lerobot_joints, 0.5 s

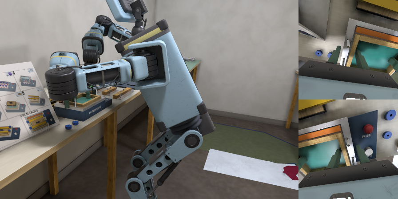R joints 147 8 -117 116 -74 60 112, 371 -5 870, 0 -1 -100, -26 -97 1, 48. L joints 109 43 -79 123 84 -97 -116, 418 164 870, 0 0 -100, -26 -97 0, 46. Torso joints 361. Base. Camera 0 1232 1250, 4 -95 -29, -100 -6 6
{"right_j1.pos": 146.5, "right_j2.pos": 8.4, "right_j3.pos": -116.9, "right_j4.pos": 116.4, "right_j5.pos": -74.1, "right_j6.pos": 60.0, "right_j7.pos": 112.2, "right_grip.pos": 44, "left_j1.pos": 108.7, "left_j2.pos": 43.3, "left_j3.pos": -79.4, "left_j4.pos": 123.3, "left_j5.pos": 84.4, "left_j6.pos": -96.6, "left_j7.pos": -116.1, "left_grip.pos": 42, "t1.pos": 360.9, "forward.pos": 0.0, "left.pos": 0.0, "turn_left.pos": 0.0}

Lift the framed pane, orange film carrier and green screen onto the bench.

{"right_j1.pos": 146.6, "right_j2.pos": 8.5, "right_j3.pos": -116.9, "right_j4.pos": 116.4, "right_j5.pos": -74.0, "right_j6.pos": 60.1, "right_j7.pos": 112.1, "right_grip.pos": 26, "left_j1.pos": 108.8, "left_j2.pos": 43.3, "left_j3.pos": -79.4, "left_j4.pos": 123.3, "left_j5.pos": 84.4, "left_j6.pos": -96.6, "left_j7.pos": -116.1, "left_grip.pos": 26, "t1.pos": 360.9, "forward.pos": 0.0, "left.pos": 0.0, "turn_left.pos": 0.0}
